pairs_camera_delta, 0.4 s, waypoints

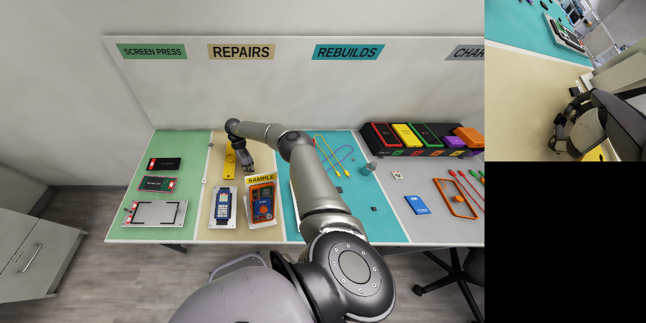R 23 28 742, 1 57 82, 48 72 -51, 13, tips 14 22 91, 14 57 91, 5 36 62, -8 34 55. Base. Head -21 55. Camera 625, 0 -57 -82

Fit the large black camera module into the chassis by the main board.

position x=+0 y=+0 z=+0 grip=-7 thumb thumb_x=+0 thumb_y=+5 thumb_z=+0 index index_x=+0 index_y=-4 index_z=+0 middle middle_x=+0 middle_y=+0 middle_z=+0 ring ring_x=+0 ring_y=+0 ring_z=+0 | base forward=+0 left=+0 turn_left=+0.0
